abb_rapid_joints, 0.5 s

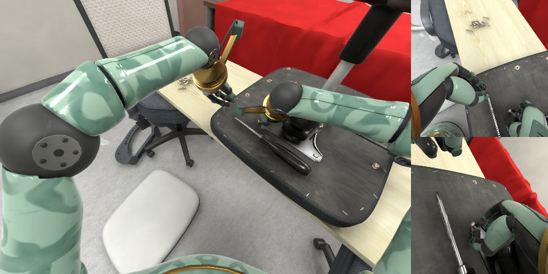R joints 136 28 53 96 89 67 -100, 481 -154 62, 3 -4 -100, 95 -30 4, 3, tips 14 28 90, 15 51 92, 5 37 63. L joints 143 -5 44 60 -31 -60 112, 482 -51 144, 15 -72 -68, -55 -63 54, 4, tips 14 -36 103, 17 -52 106, 4 -52 106. Torso joints 308. Camera 132 1 423, 63 3 -78, 4 -100 0
T_ROB_R: MoveAbsJ [136.0,28.3,53.0,96.0,88.5,67.3,-100.5], vmax, fine, tool0;
T_ROB_R: g_MoveTo 3.1;
T_ROB_R: Set_thumb [14.3,28.2,90.3];
T_ROB_R: Set_index [15.3,50.9,92.0];
T_ROB_R: Set_middle [5.4,36.8,62.6];
T_ROB_L: MoveAbsJ [142.8,-5.1,44.1,60.2,-31.3,-60.3,112.5], vmax, fine, tool0;
T_ROB_L: g_MoveTo 4.0;
T_ROB_L: Set_thumb [14.2,-35.8,103.3];
T_ROB_L: Set_index [17.3,-52.3,105.7];
T_ROB_L: Set_middle [3.5,-52.5,105.5];
Set_torso [307.6];

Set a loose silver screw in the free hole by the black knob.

T_ROB_R: MoveAbsJ [135.7,27.3,52.8,95.4,89.2,68.3,-98.4], vmax, fine, tool0;
T_ROB_R: g_MoveTo 0.0;
T_ROB_R: Set_thumb [14.3,33.2,90.3];
T_ROB_R: Set_index [15.3,45.8,91.7];
T_ROB_R: Set_middle [5.4,36.9,62.7];
T_ROB_L: MoveAbsJ [142.8,-5.1,44.1,60.1,-31.3,-60.3,112.5], vmax, fine, tool0;
T_ROB_L: g_MoveTo 3.9;
T_ROB_L: Set_thumb [14.0,-36.0,103.4];
T_ROB_L: Set_index [17.2,-52.2,105.7];
T_ROB_L: Set_middle [3.5,-52.4,105.5];
